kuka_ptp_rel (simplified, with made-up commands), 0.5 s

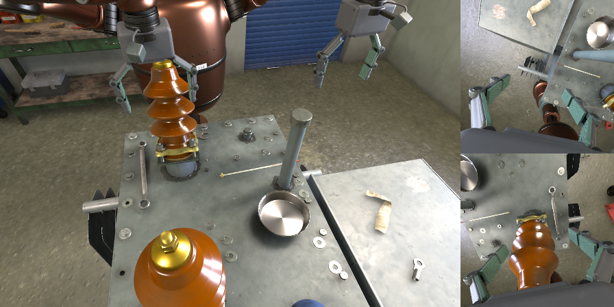R joints 114 51 -90 70 -63 98 -138, 578 -119 225, 0 0 -100, 0 -100 0, 138. L joints 117 65 -96 78 119 -98 33, 627 334 242, 0 0 -100, -3 -100 0, 124. Torso joints 531. Camera 1102 -115 594, -65 21 -73, 30 95 1

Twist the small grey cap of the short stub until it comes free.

R: PTP_REL {A1 -0.02, A2 -0.01, A3 0.02, A4 -0.09, A5 -0.01, A6 0.04, A7 -0.05}
L: PTP_REL {A1 -3.28, A2 1.05, A3 5.11, A4 8.68, A5 -1.54, A6 1.61, A7 -31.61}
L: GRIP(56.8)
